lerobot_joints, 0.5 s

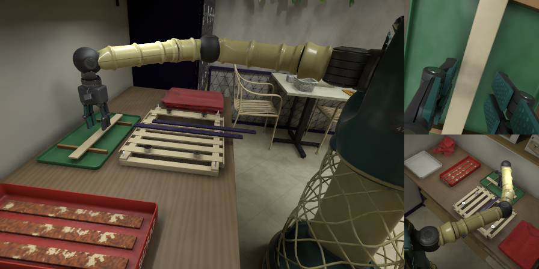R joints 92 72 82 65 92 85 -49, 735 -829 62, 0 0 -100, 66 -75 0, 44. Torso joints 635. Base. Camera 971 -37 457, -62 -61 -49, -73 68 8
{"j1.pos": 92.3, "j2.pos": 72.0, "j3.pos": 82.4, "j4.pos": 64.6, "j5.pos": 91.6, "j6.pos": 85.2, "j7.pos": -48.9, "grip.pos": 39, "t1.pos": 634.9, "forward.pos": 0.0, "left.pos": 0.0, "turn_left.pos": 0.0}

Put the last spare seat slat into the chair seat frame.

{"j1.pos": 92.7, "j2.pos": 72.1, "j3.pos": 82.3, "j4.pos": 65.9, "j5.pos": 91.3, "j6.pos": 85.5, "j7.pos": -47.7, "grip.pos": 39, "t1.pos": 634.9, "forward.pos": 0.1, "left.pos": 0.1, "turn_left.pos": 0.0}
